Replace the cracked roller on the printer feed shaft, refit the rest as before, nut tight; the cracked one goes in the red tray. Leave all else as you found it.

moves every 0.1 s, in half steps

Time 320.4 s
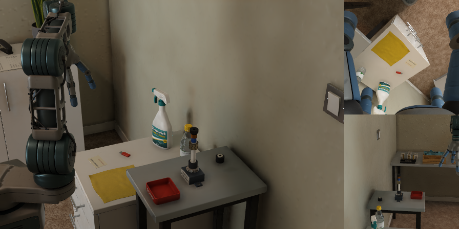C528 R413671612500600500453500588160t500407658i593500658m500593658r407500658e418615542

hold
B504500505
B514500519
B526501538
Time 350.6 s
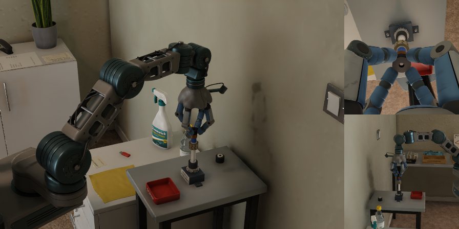C528 R518705610500600500450500414026t500477655i523500656m500522655r478500655e465637561

Rt500500501i496500499m500496499r503500499
Rt500505499i489500496m500490496r510500496
R500498500500498500500t500509496i482500492m500483492r516500492
R500498500500496500500i483500492
R500498500500486500500r516500492
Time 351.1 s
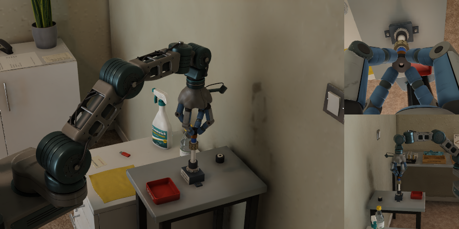C528 R518705610500600500452500412023t500478655i521500656m500521655r479500655e465637561

R500498500500470500500
R500498500500444500500
R500498500500416500500
R500498500500400500500e502502501
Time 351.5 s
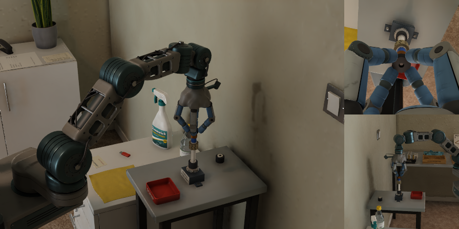C528 R518705610500600500498500400023t500478655i521500656m500521655r479500655e465637561

R500498500500396500500
R498498499500394500500
R498498499500394500500e499504497
R500498500500394500500
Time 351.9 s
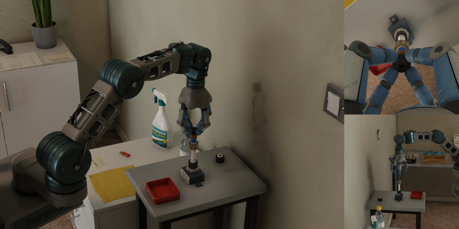C528 R518705610500600500562500421023t500478655i521500656m500521655r479500655e465637561

R498498499500394500500
R497498501500394500500
R498498499500394500500e499502497
R498498499500394500500
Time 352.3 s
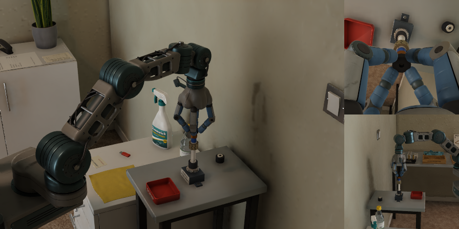C528 R518705610500600500599500488023t500478655i521500656m500521655r479500655e465637561

R498498499500394500500
R498498499497394501500
R498498499498394499500e501504505
R498498499500394500500
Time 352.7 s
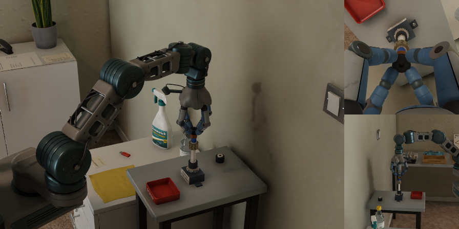C528 R518705610500600500573500569023t500478655i521500656m500521655r479500655e465638561

R498498499500394500500
R498498499500396500500
R498498499500396500500
R498498499498394499500e500504504
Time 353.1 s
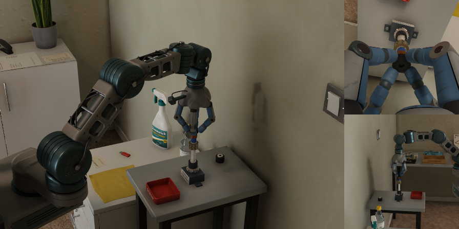C528 R518705610500600501504499600023t500478655i521500656m500521655r479500655e465637561

R498498499498394499500
R498498499500394500500
R498498499500394500500
R498498499500394500500
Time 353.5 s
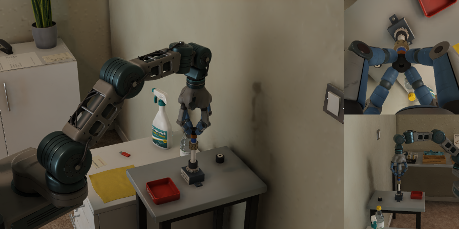C528 R518705610500600500432500573023t500478655i521500656m500521655r479500655e465637561

R498498499498394499500e497508501
R498498499498394499500
R498498499500394500500
R500498500500394500500e500500500
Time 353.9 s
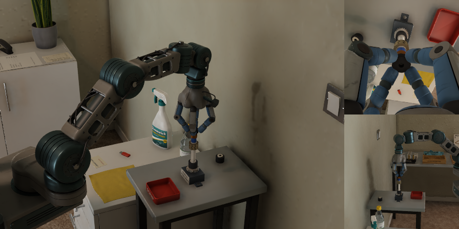C528 R518705610500600500400500504023t500478655i521500656m500520655r479500655e465638562

R500498500500394500500
R500498500500414500500
R500498500500446500500
R500498500501468498500
